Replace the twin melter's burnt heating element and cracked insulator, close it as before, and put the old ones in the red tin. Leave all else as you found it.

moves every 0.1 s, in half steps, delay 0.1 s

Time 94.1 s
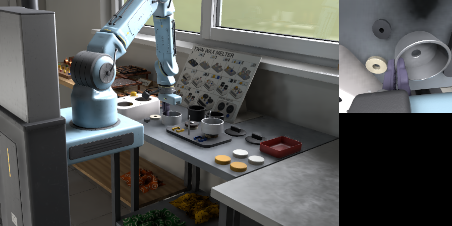C517 R498633677500600500563500422003e486504652

hold
R500502498500500500510
R500502500500500500505
hold
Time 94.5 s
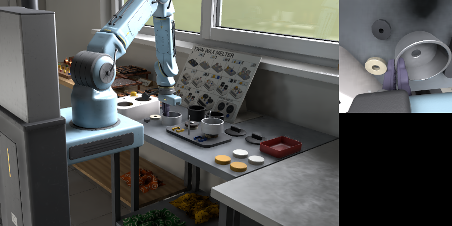C517 R497633677500600500563500422007e486505653

hold
hold
hold
R500494500
R498472502
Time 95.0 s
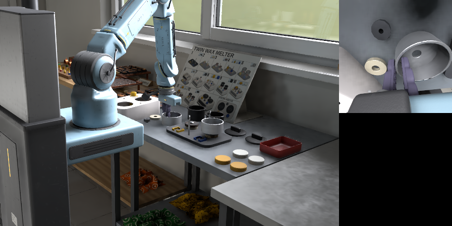C517 R497633677500600500563500422011e486505653

R500450500500500500540
R511440485500500500540
R527444469500500500540
R544464448500500500536
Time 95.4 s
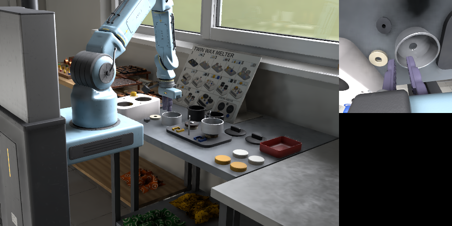C517 R498624676500600500562500422026e484498647

R557486429
R566498419
R566502421
R555508433
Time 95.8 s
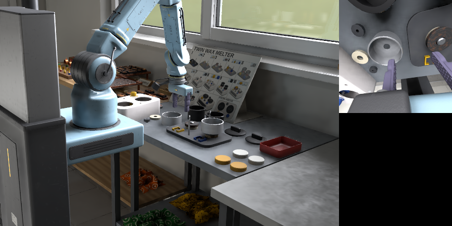C517 R511619659500600500563500422062e494493631

R540512452
R521510475
R508504492
hold
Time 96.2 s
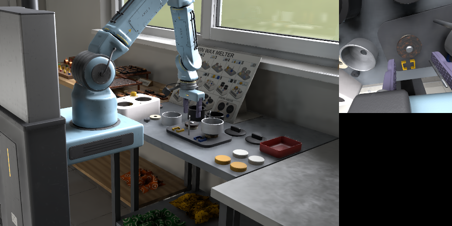C517 R518621651500600500562500422062e498494627

hold
R500524502
R502546502
R502548502
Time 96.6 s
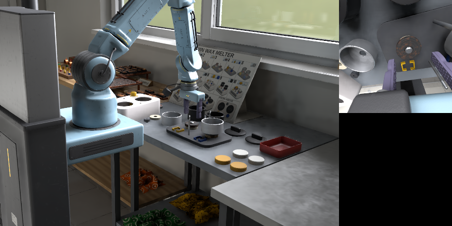C517 R518625651500600500562500422062e501498630

R502532500
R502516498
R502506496
hold
